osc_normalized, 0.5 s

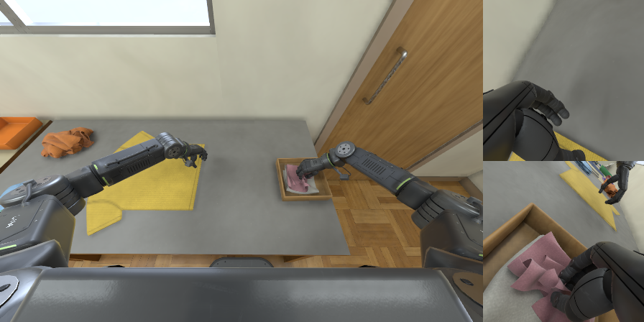R 484 -278 817, 0 5 -100, 9 99 5, 3, tips 14 35 102, 17 50 104, 3 50 105, -11 47 103, -24 48 92. L 540 188 852, -7 5 -100, -82 57 9, 40, tips 12 -13 104, 18 -66 105, 3 -66 105, -11 -65 102, -23 -67 92. Base. Head 0 54. Camera 127 0 1444, 58 0 -82, 0 -100 0

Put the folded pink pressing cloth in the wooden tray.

[0.007, -0.001, -0.076, -0.024, 0.006, 0.000, 1.00, 0.000, 0.000, 0.000, 0.000, 0.000, 0.000, 0.000, 0.000, 0.000, 0.000, 0.000, 0.000, 0.000, 0.000, 0.000, 0.000, 0.000, 0.000, 0.000, 0.000, 0.000, 0.00, 0.000, 0.000, 0.000, 0.000, 0.000, 0.000, 0.000, 0.000, 0.000, 0.000, 0.000, 0.000, 0.000, 0.000, 0.000, 0.000, 0.000, 0.000, 0.000, 0.000]
